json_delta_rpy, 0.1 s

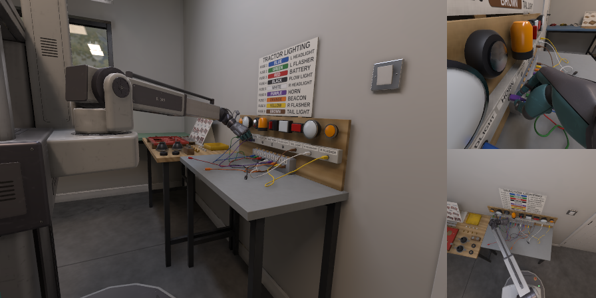R 853 246 909, 63 -11 -77, -16 -99 1, 0, tips 15 39 121, 19 59 122, 6 35 83, -9 31 75, -18 31 67. Base. Camera -27 -760 1074, 56 81 -17, 83 -56 2

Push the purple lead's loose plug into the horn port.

{"arm": {"position": {"x": 0.5, "y": 0.2, "z": 0.4}, "middle": {"middle_x": 0.0, "middle_y": -0.5, "middle_z": -1.1}, "ring": {"ring_x": 0.0, "ring_y": -0.2, "ring_z": -1.1}, "little": {"little_x": -0.3, "little_y": 0.1, "little_z": -1.3}}}
